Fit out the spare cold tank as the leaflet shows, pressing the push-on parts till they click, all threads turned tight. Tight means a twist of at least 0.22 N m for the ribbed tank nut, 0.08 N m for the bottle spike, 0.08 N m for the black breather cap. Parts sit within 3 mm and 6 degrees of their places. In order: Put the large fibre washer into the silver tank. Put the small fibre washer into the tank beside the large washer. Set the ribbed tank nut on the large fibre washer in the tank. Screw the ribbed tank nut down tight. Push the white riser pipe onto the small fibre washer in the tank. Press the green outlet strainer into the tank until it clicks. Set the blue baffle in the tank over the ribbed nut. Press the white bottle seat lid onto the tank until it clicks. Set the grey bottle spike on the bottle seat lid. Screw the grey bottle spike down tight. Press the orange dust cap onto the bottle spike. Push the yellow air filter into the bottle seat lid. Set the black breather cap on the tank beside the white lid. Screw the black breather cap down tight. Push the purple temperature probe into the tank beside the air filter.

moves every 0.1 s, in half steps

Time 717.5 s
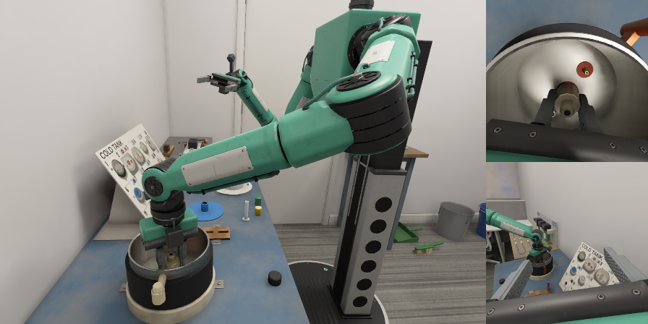C519 R474512497460509409410479537110e555573576 L468608368500600499591500542032e548513346

L496496507500614500500
L496496507500612500500
L496496507500612502500
L498496509500614500500
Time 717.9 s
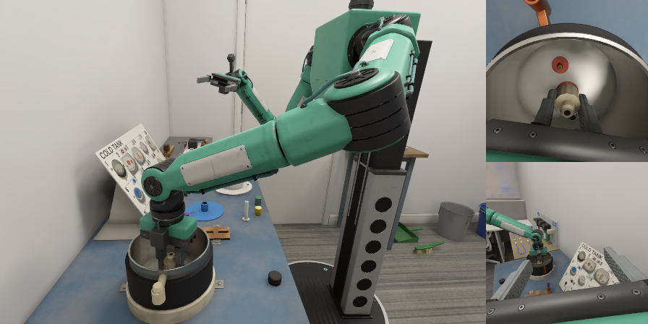C519 R474512497460509409410479537110e556573577 L467608368500600499592500461032e547512346

L498496509500614500500
L498496509500612500500
L500496506500610500500
L500496506500576500500
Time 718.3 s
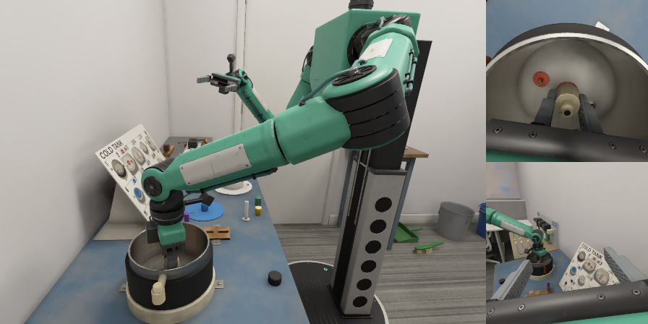C519 R474512497460509409410479537110e556573577 L467608368500600499543499410032e547511346

L500496506500530500500
hold
L500496506500502500500
hold
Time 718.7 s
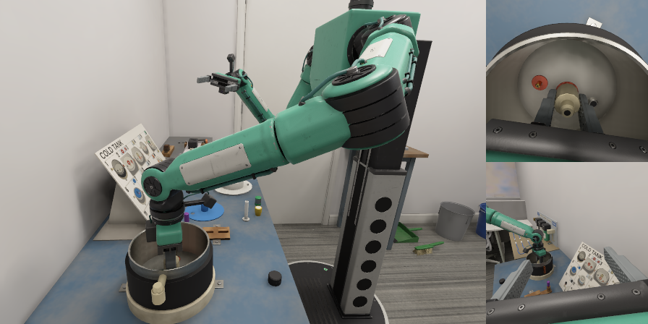C519 R474512497460509409410479537110e556573577 L467608368500600499530499405032e547511346

L502498501500500500500
hold
hold
hold
L501496504500500500510
